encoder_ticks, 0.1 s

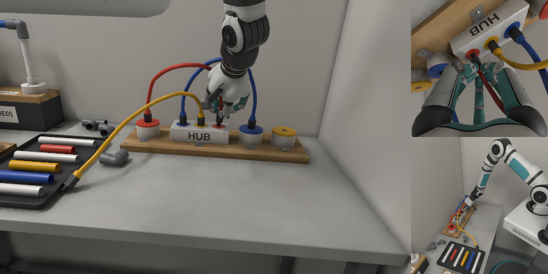R joints 0 55 105 118 25 -148, 672 91 115, 50 37 -78, 66 41 62, 17, tips 0 -16 146, 15 -5 146, 10 13 147, -11 13 147, -15 -5 146. Torso joints 891. Base. Camera 42 -190 321, 82 42 -39, 47 -88 4
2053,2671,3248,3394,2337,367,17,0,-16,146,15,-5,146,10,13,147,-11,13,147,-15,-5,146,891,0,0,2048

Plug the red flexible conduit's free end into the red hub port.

2050,2680,3255,3457,2351,299,13,0,-16,147,15,-5,147,-10,11,139,7,11,140,-14,-5,146,891,0,0,2048
